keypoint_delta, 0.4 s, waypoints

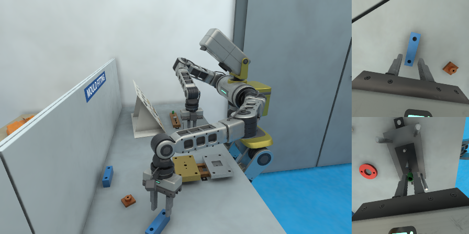R 71 488 986, 0 100 0, 99 0 14, 16. L -59 501 475, -7 99 -14, -86 1 51, 42. Base. Camera 568, -1 38 92, 100 3 0

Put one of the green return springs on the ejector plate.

R500510499516501502484501497 L500500500500500500500500500 B500500500
